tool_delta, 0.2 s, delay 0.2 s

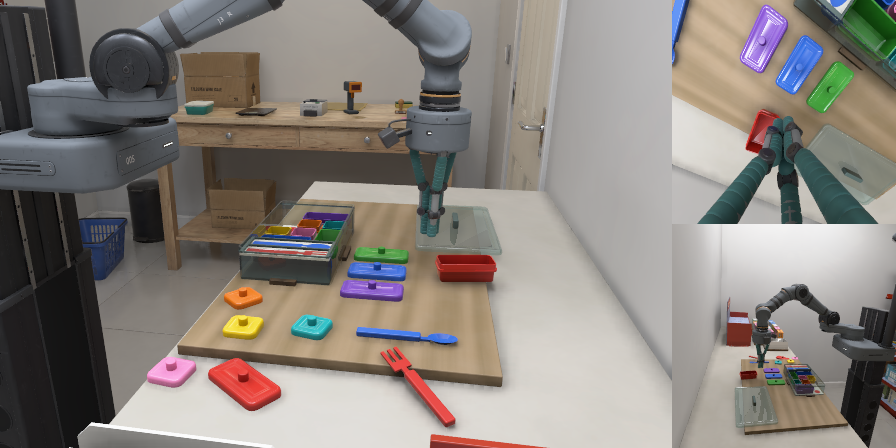R 158 312 885, -2 100 1, -91 -2 42, 2. Base. Camera 409, 0 33 95, 100 0 0

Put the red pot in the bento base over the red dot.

R496442509502500509498 B500500500
